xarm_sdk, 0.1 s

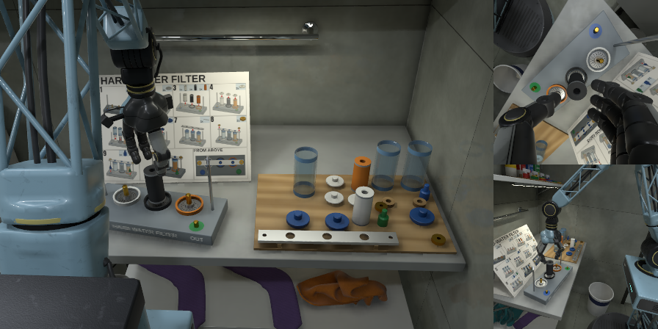R 621 49 167, 1 1 -100, 81 59 1, 53, tips 0 -39 176, 30 35 178, 0 37 178, -30 35 178. Base. Camera -258 -245 780, 81 7 -58, 6 -100 -3
arm.set_servo_cartesian([620.7, 49.1, 166.9, 179.3, 0.1, 126.0])
arm.set_gripper_position(296)
arm.move_thumb(0.0, -39.1, 175.9)
arm.move_index(30.3, 35.5, 178.3)
arm.move_middle(0.0, 37.3, 178.2)
arm.move_ring(-30.3, 35.4, 178.2)
base.move(0.0, 0.0, 0.0)

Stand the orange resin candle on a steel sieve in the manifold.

arm.set_servo_cartesian([627.7, 9.6, 202.7, 179.4, -0.4, 125.0])
arm.set_gripper_position(306)
arm.move_thumb(0.0, -40.0, 176.0)
arm.move_index(30.3, 36.9, 178.5)
arm.move_middle(0.0, 37.5, 178.1)
arm.move_ring(-30.3, 36.8, 178.5)
base.move(0.1, 0.0, 0.0)
